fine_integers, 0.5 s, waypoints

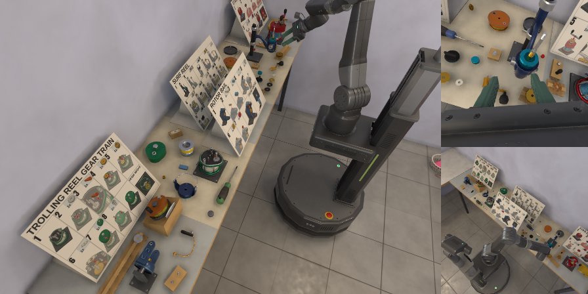R 474 -369 967, 71 6 -70, 33 -91 25, 54. Base. Camera 228 1155 1822, 24 -59 -77, -92 -39 0
47423,-36888,96717,27345,6235,11674,5407,0,0,0

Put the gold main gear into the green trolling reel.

45906,-44783,88497,28682,-1543,11606,5407,-14,-12,0
